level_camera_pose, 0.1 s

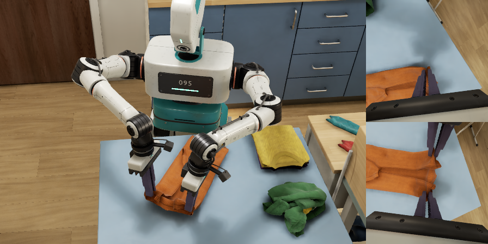R -86 1143 962, 10 99 -12, -41 -7 -91, 8. L 42 1144 904, -12 99 -2, -41 -7 -91, 8. Base. Camera 2037, 1 66 75, 100 -2 0
R479786490510599488459493409008 L510786476488599498459493409008 B500500500

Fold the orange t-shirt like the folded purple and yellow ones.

R480780494509599486458491410007 L512780479486599496459491409008
